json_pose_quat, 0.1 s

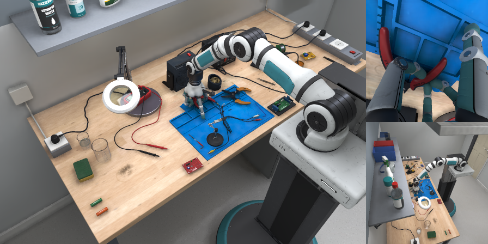R 60 -648 911, 0 1 -100, 84 -54 0, 16, tips 0 -16 130, 104 -34 137, 8 13 129, -9 14 131, -106 -35 136. Camera 811 258 2098, -40 -53 -75, -80 60 -1
{"arm": {"position": [0.060, -0.648, 0.911], "rotation": [0.001, -0.878, -0.480, -0.003], "gripper": 0.016, "thumb": [0.000, -0.016, 0.130], "index": [0.104, -0.034, 0.137], "middle": [0.008, 0.013, 0.129], "ring": [-0.009, 0.014, 0.131], "little": [-0.106, -0.035, 0.136]}}

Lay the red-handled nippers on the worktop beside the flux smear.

{"arm": {"position": [0.060, -0.648, 0.933], "gripper": 0.000, "thumb": [0.000, -0.004, 0.121], "index": [0.099, -0.032, 0.141], "middle": [0.004, 0.004, 0.124], "ring": [-0.002, 0.001, 0.121], "little": [-0.100, -0.033, 0.140]}}
